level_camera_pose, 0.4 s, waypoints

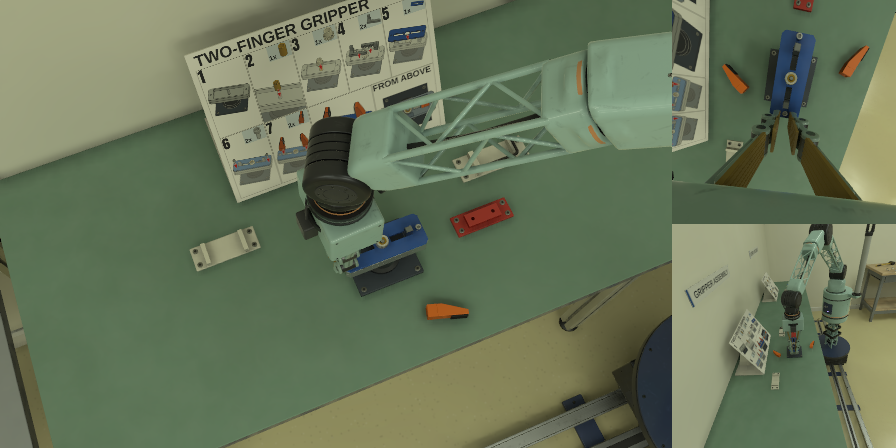R -3 1144 406, 0 100 0, 41 0 -91, 17. Base. Camera 1244, -1 93 37, 100 1 0
R499786351500600500541500409017 B500500500

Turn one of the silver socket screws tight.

R500786351500600500566500425032
